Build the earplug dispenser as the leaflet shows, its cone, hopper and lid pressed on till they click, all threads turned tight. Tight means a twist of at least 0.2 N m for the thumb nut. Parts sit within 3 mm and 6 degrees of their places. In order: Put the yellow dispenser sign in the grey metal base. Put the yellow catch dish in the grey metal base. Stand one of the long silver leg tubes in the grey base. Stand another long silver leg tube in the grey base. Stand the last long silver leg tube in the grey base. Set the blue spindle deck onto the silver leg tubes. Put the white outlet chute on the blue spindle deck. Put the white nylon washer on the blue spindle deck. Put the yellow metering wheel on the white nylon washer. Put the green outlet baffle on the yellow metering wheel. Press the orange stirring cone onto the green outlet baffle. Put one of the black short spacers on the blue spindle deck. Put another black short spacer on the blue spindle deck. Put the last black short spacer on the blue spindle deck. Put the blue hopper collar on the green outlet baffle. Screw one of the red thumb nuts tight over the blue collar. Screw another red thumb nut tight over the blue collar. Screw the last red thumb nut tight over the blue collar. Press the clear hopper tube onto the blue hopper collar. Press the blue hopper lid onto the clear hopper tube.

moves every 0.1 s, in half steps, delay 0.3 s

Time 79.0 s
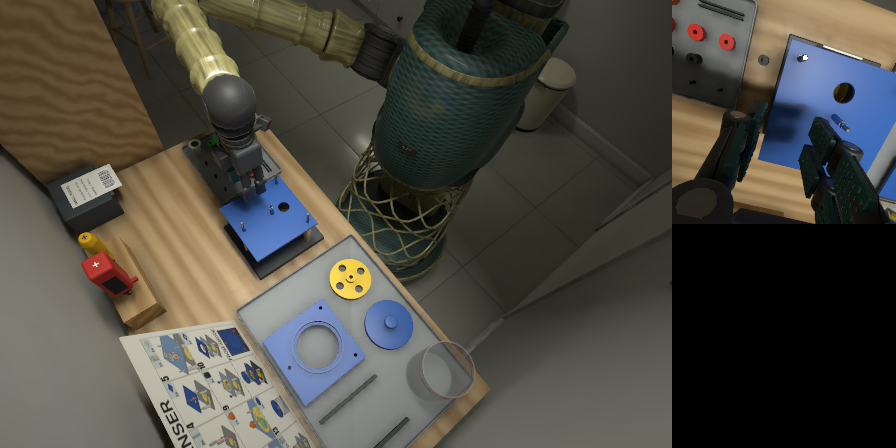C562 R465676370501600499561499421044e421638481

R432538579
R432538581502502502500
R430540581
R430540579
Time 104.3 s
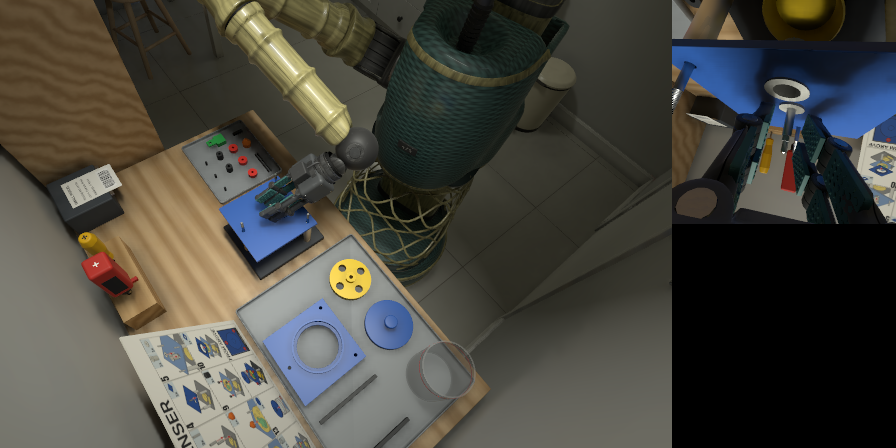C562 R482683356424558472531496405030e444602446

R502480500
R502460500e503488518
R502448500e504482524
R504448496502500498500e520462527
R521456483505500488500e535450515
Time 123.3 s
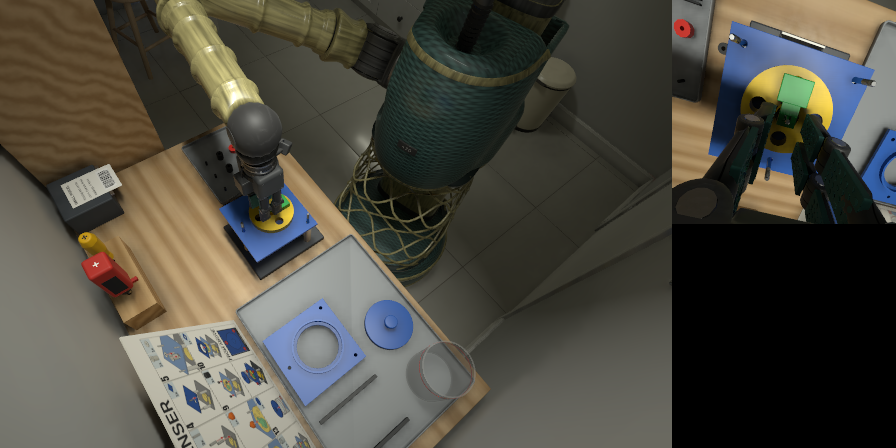C562 R480675354500600499562499422028e426626464

R466508608502502500500
R466520608
R466532608
R468542608
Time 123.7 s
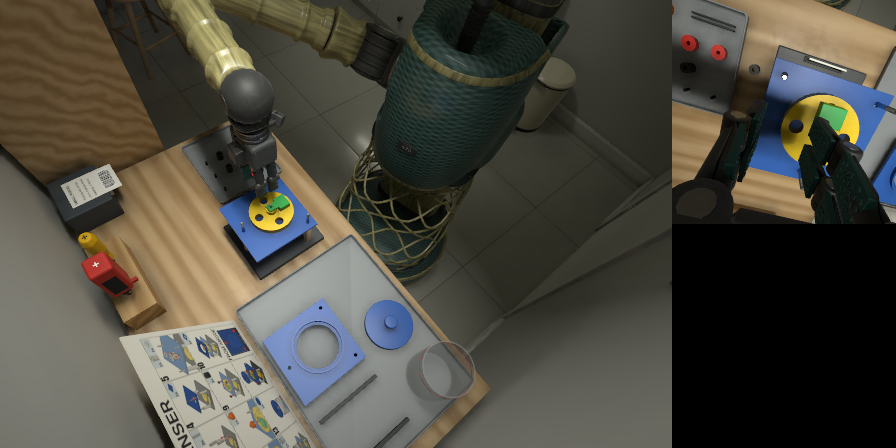C562 R474673372500600498562499421044e423632485

R468550608
R466556608
R466560608
R469560604
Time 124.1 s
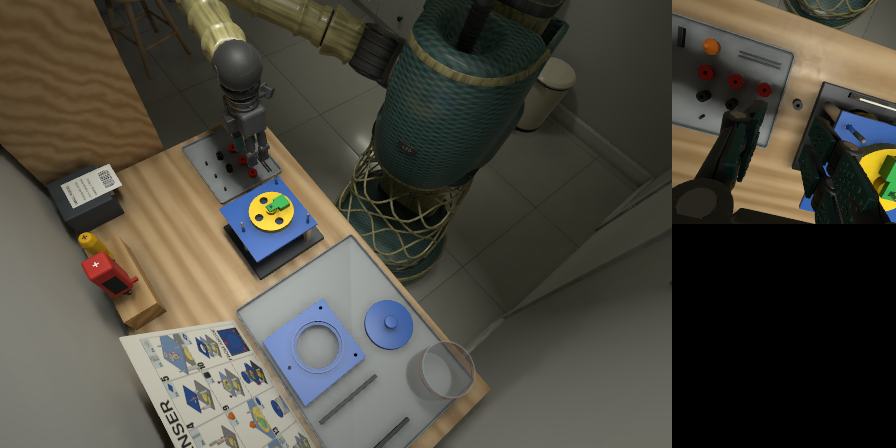C562 R467680396500600498561499421044e423644511

R476556587504500500500
R484550561
R492544530
R497534508
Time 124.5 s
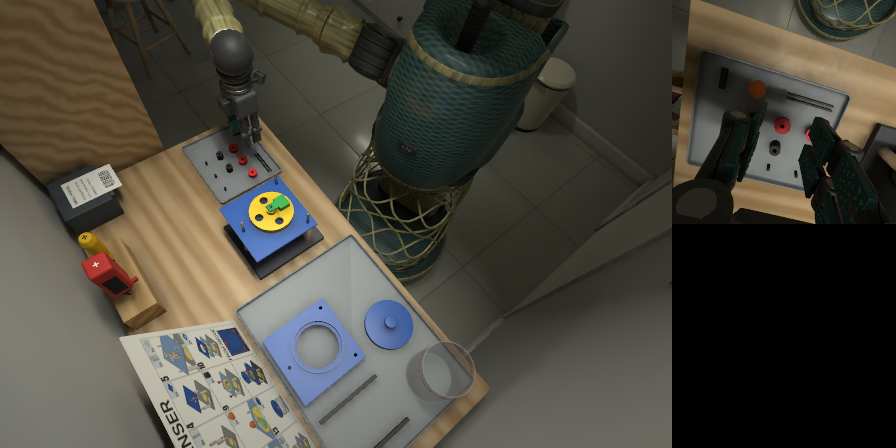C562 R459693419500600499561499421044e429661536

R500518500
hold
R502500500
hold
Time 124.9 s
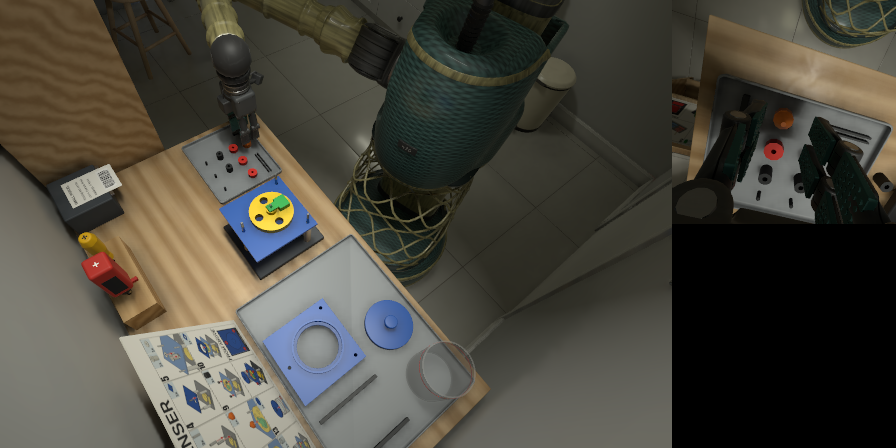C562 R458702425500600500561500421044e431666541

R500500498500500500490
R500508500
R502520500
R502534500
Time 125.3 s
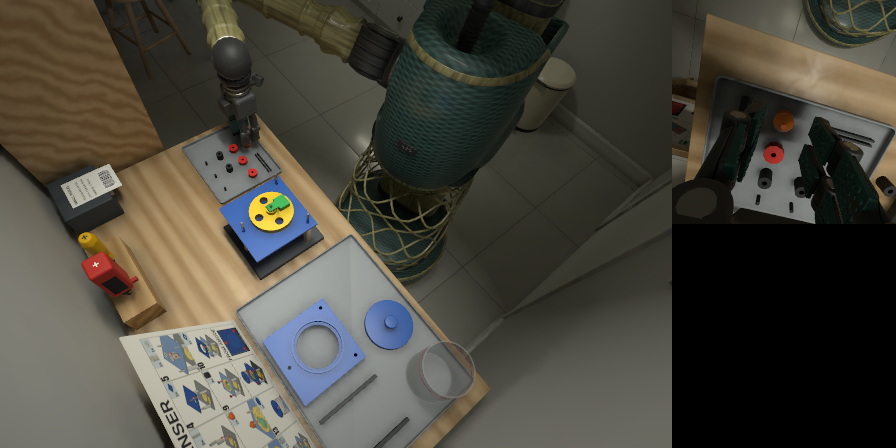C562 R458702425500600500561500421044e431666541

R500542500
R500532500
R502516500
R502504498
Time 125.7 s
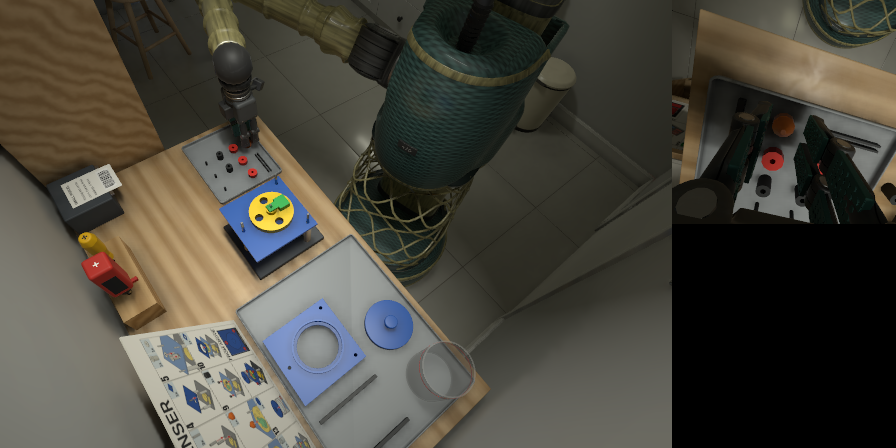C562 R458708425500600500561500421034e431668542

hold
R500500500500500500466
hold
hold
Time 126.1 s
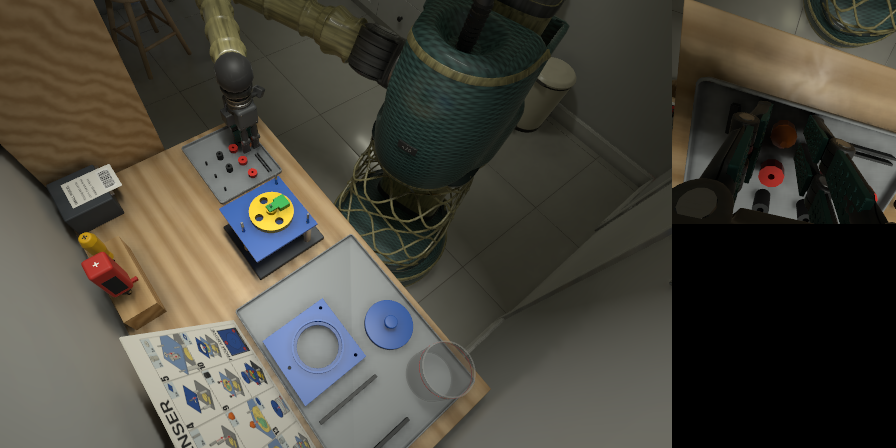C562 R458712425500600500561500421034e431668542

R502498498
hold
hold
hold
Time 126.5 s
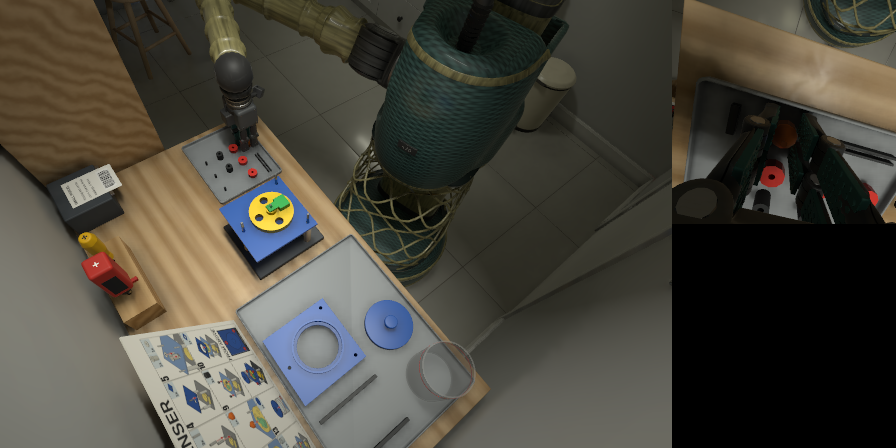C562 R457712425500600500561500421021e431668542

R502484500
R502468496
R510456477
R517448453e474460440
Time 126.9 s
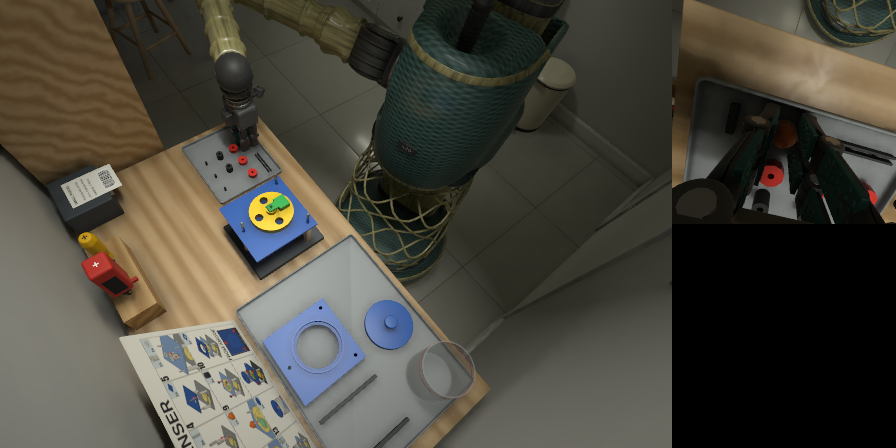C562 R458710425500600500561500421020e431668542

R523440429
R530436418
R532432412
R532432412
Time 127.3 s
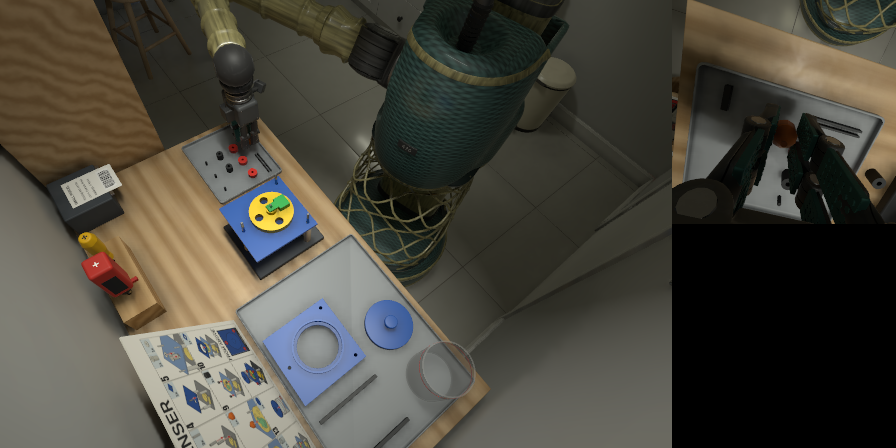C562 R461699416500600500561500421020e427659530

R532436412
R530440414
R530444414e501446404
R532452412e503454406
